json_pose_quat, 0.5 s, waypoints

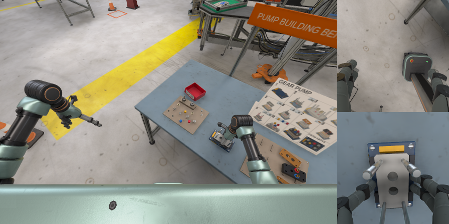R 418 -346 22, 2 0 -100, 78 -63 1, 63, tips 0 -40 145, 12 39 147, -12 40 146. L 416 418 228, 0 0 -100, 0 -100 0, 126, tips 0 75 145, 12 -74 147, -12 -74 147. Base. Head 0 56. Camera 124 1 777, 55 0 -83, 0 -100 0
{"right": {"position": [0.418, -0.346, 0.022], "rotation": [0.003, 0.902, 0.431, 0.008], "gripper": 0.063, "thumb": [0.000, -0.040, 0.145], "index": [0.012, 0.039, 0.147], "middle": [-0.012, 0.040, 0.146]}, "left": {"position": [0.416, 0.418, 0.228], "rotation": [0.001, 1.000, 0.000, -0.001], "gripper": 0.126, "thumb": [0.000, 0.075, 0.145], "index": [0.012, -0.074, 0.147], "middle": [-0.012, -0.074, 0.147]}, "base": [0.000, 0.000, 0.000], "head": [-0.001, 0.981]}

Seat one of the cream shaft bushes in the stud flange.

{"right": {"position": [0.419, -0.344, 0.098], "thumb": [0.000, -0.041, 0.145], "index": [0.012, 0.040, 0.147], "middle": [-0.012, 0.040, 0.147]}, "left": {"position": [0.416, 0.417, 0.228], "rotation": [0.000, 1.000, 0.000, -0.001]}, "head": [0.002, 0.981]}
